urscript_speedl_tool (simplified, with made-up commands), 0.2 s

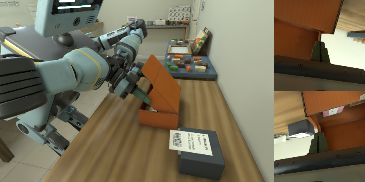R 26 315 464, 77 59 -24, 31 -3 95, 2. L 80 323 660, 92 32 -24, 24 3 97, 2. Base. Camera 438, -3 51 86, 100 5 0

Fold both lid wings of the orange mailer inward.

right: speedl(in_tool([-0.001, 0.001, -0.003, 0.00, 0.00, 0.00]), a=5)
right: rq_move(158)
left: speedl(in_tool([0.000, 0.000, 0.000, 0.00, 0.00, 0.00]), a=5)
left: rq_move(252)
set_base([0.000, 0.000, 0.00])
